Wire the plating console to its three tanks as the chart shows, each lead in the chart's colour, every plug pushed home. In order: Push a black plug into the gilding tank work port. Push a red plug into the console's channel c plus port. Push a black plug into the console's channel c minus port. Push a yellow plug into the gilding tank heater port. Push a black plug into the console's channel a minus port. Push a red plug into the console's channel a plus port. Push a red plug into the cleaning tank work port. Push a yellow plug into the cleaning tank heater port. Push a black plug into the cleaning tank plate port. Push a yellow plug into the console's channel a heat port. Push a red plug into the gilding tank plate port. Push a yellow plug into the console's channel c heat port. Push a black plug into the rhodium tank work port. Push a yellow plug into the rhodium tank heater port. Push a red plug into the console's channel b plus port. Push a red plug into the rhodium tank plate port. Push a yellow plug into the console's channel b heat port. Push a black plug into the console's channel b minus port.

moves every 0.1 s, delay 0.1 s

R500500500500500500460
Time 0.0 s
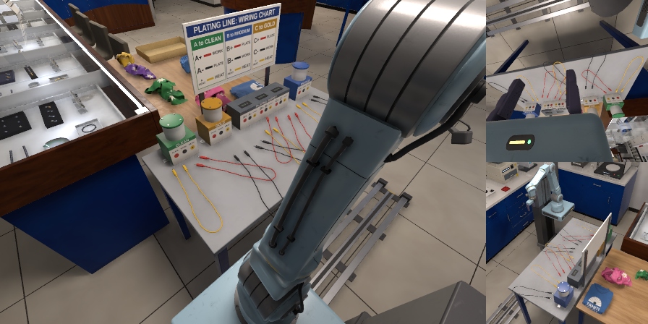C546 R590593354499600500426500433072e533521301

R497503504500500500460
R492508510500500500460
R485514519500499500464
R478520527501498501500
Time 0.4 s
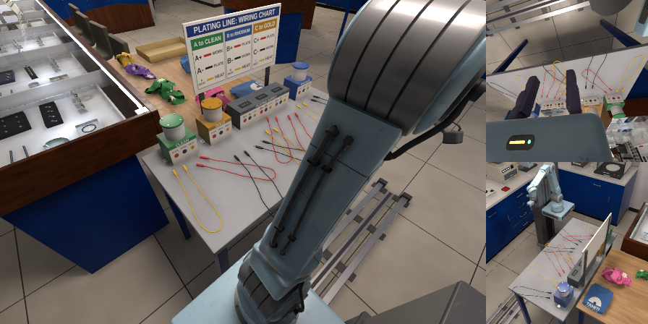C546 R587596359499600500426500433031e533522303

R474524532501498502500
R472525534501497502500
R472526535502496502500
R471526535503495502500
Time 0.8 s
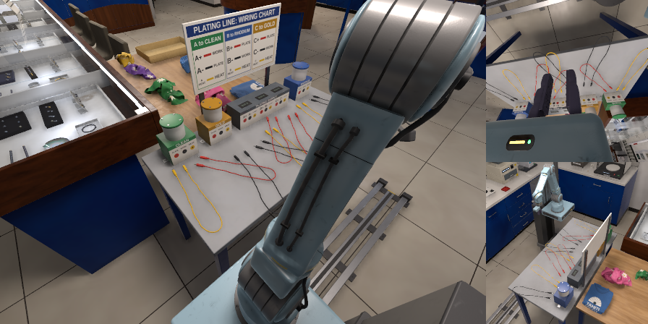C546 R575607373496600502429499429022e536524310

R471526535503494503500
R471526534502494503500
R472526534502494503500
R472526535503494503500
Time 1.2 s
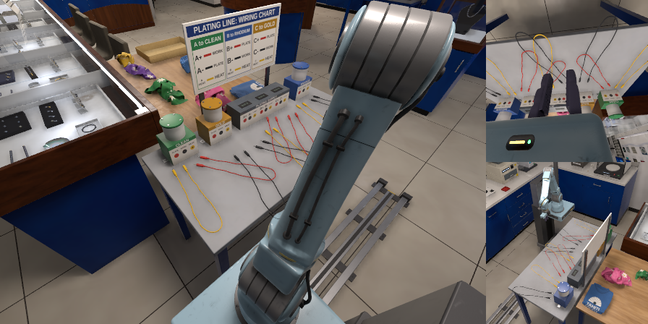C546 R562619388492600504436498423022e539528321

R472527535503493504500e512514527
R471527535503493504500e512516528
R472526535503494503500
R472525535503493503500
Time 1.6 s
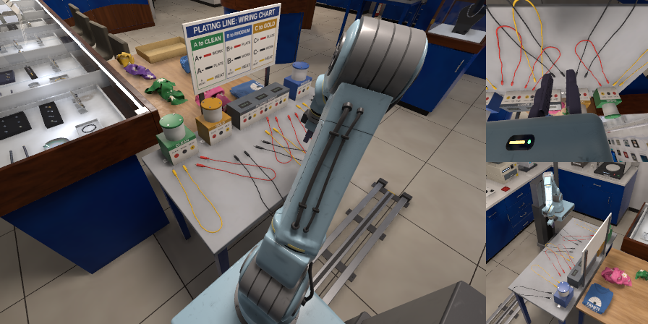C546 R549631403486599507444498417022e543535334

R473526534503493503500
R473526534503494503500
R471526534503494503500
R471526535503494503500
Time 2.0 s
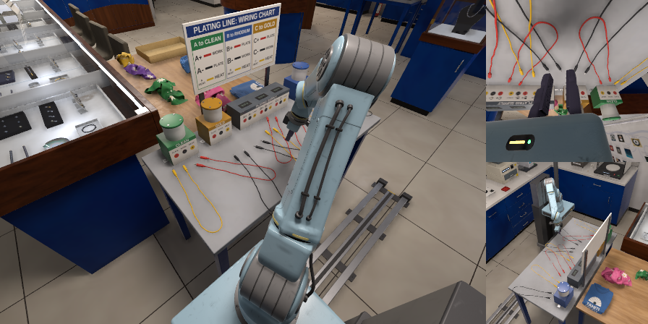C546 R536642418480598509453498412022e544545348

R473526534502495503500
R473526534502496503500
R474528533502496502500
R476531530502496502500
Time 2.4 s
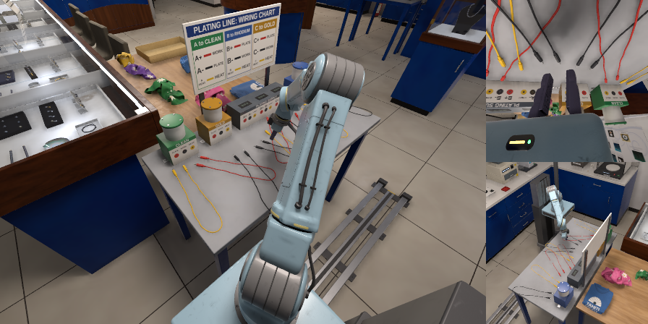C546 R523654433476597509460499408022e542558362

R480533524
R487532516
R494526509
R498521504
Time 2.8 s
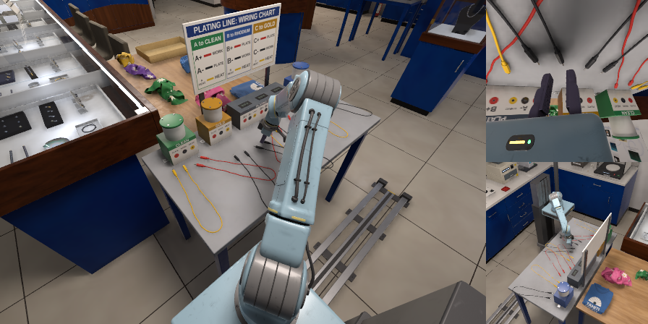C546 R517667441474596510462499408022e539570371

R499512502
hold
hold
R500501500
R499507502500499500500
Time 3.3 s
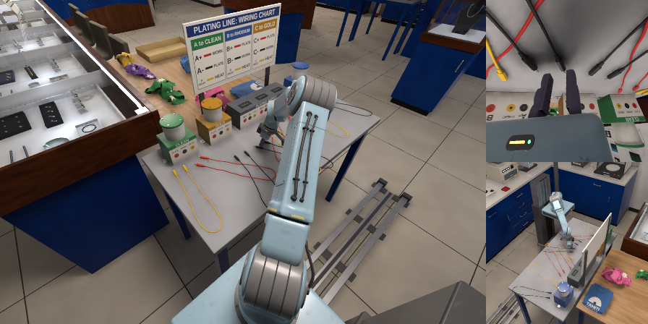C546 R516670441474596510462499408022e539572373

R497513503500498499500
R495516503
R495514503
R497511503
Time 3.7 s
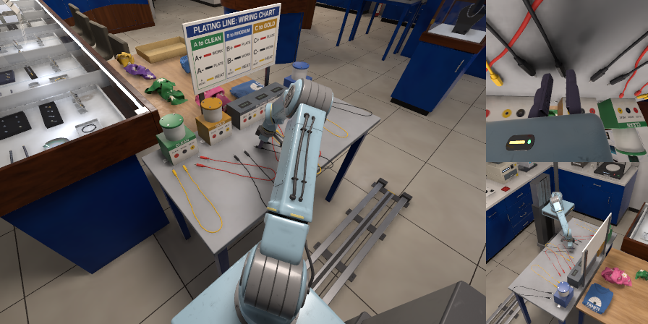C546 R515676442475596510463500407022e538577375

R499507503
R499504501
hold
hold
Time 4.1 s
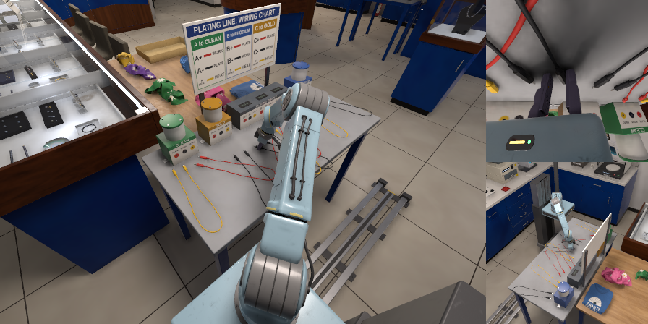C546 R514679443475596510463500407022e537578376

R500500500501500500477
hold
hold
hold
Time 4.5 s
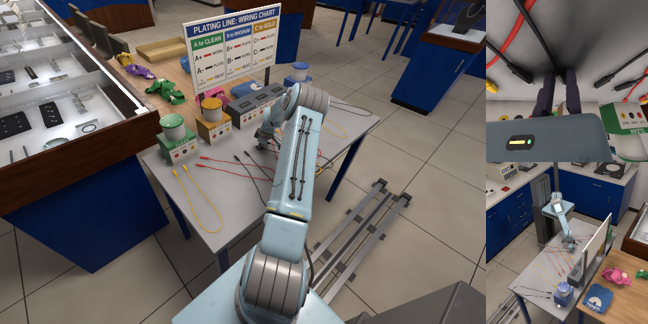C546 R514679443475596511463501407011e537578376

hold
hold
hold
hold
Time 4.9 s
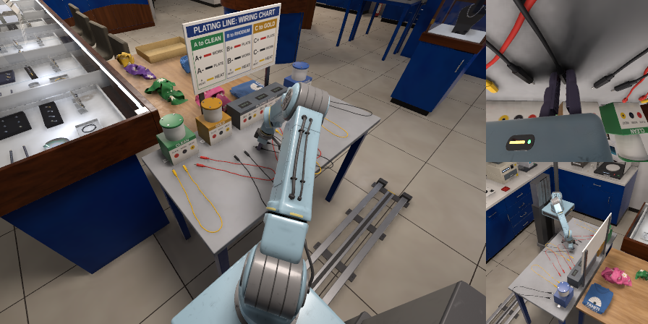C546 R514679443475596511463501407011e537578376

R496494496
R490488492
R481481491500503500500
R473477492499507500500
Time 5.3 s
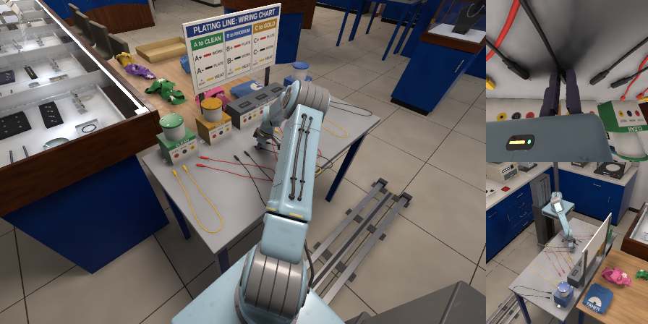C546 R512676441475596511463501407011e536575375

R472480496499512500500
R474487501500515501500
R475491506500516501500
R475493509500517500500
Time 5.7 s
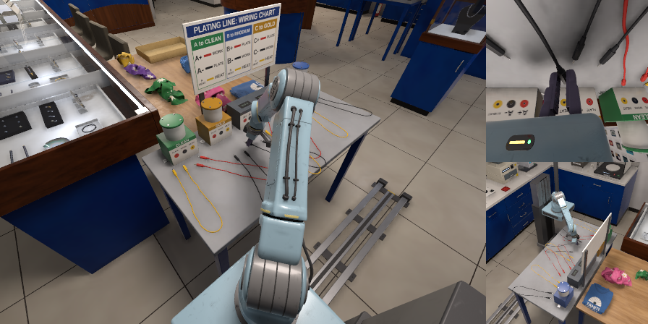C546 R499668440476596515446499416011e524566372

R473494512500517500500
R471496512500515500500
R469499511500510500500
R468502510
